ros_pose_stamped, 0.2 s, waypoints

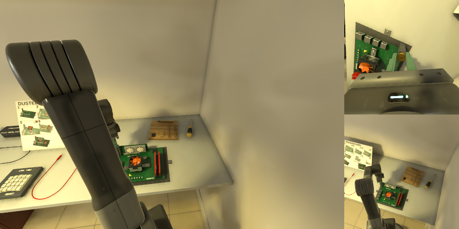R 495 -9 111, 0 0 -100, 99 12 0, 22. Base. Camera -91 -42 651, 72 -39 -57, -48 -88 0
pose: {position: {x: 0.4952, y: -0.0092, z: 0.1107}, orientation: {x: -0.663, y: -0.748, z: -0.001, w: 0.000}}
gripper: {position: 0.0220}
base: {forward: 0.0000, left: 0.0000, turn_left: 0.000}

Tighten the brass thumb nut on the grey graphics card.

pose: {position: {x: 0.4951, y: -0.0097, z: 0.1112}, orientation: {x: -0.831, y: -0.557, z: 0.000, w: 0.000}}
gripper: {position: 0.0161}
